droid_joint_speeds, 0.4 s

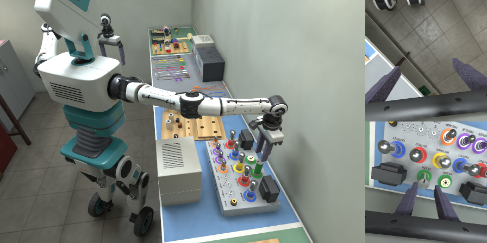R joints 63 106 -74 39 102 -89 -10, 95 -827 185, 0 0 -100, 83 56 0, 40. L joints 113 36 -98 91 -71 95 -125, 479 177 283, 0 0 -100, 0 100 0, 128. Torso joints 362. Base. Camera -626 -763 916, 71 29 -64, 38 -93 -1

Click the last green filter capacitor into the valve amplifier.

[-0.06, 0.15, 0.25, 0.79, -0.06, -0.06, 0.87, 0.66, 0.00, 0.00, 0.00, 0.00, 0.00, 0.00, 0.00, 0.00, 0.000, 0.000, 0.000, 0.000]
